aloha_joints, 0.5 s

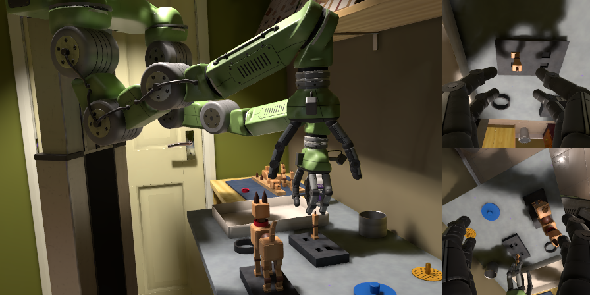R joints 4 23 80 11 119 149 -73, 598 -232 271, 0 0 -100, -99 -14 0, 126, tips 18 -74 147, 18 74 147, -18 74 147, -18 -74 147. L joints -15 8 66 28 137 134 -88, 543 50 115, -10 -8 -99, 58 -82 1, 54, tips 18 35 147, 18 -35 147, -18 -34 147, -18 35 147. Torso joints 670. Base. Camera 710 -972 436, -36 92 -16, 93 36 -5
[-0.255, 0.134, 1.147, 0.492, 2.389, 2.332, -1.538, 0.43, 0.018, 0.035, 0.147, 0.018, -0.035, 0.147, -0.018, -0.034, 0.147, -0.018, 0.035, 0.147, 0.066, 0.396, 1.397, 0.184, 2.074, 2.603, -1.277, 1.00, 0.018, -0.074, 0.147, 0.018, 0.074, 0.147, -0.018, 0.074, 0.147, -0.018, -0.074, 0.147, 0.670, 0.000, 0.000, 0.000]

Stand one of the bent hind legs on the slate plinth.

[-0.093, 0.047, 1.432, 0.412, 2.175, 2.594, -1.573, 0.43, 0.018, 0.035, 0.147, 0.018, -0.035, 0.147, -0.018, -0.035, 0.147, -0.018, 0.035, 0.147, 0.066, 0.396, 1.397, 0.184, 2.074, 2.603, -1.277, 1.00, 0.018, -0.074, 0.147, 0.018, 0.074, 0.147, -0.018, 0.074, 0.147, -0.018, -0.074, 0.147, 0.670, 0.000, 0.000, 0.000]
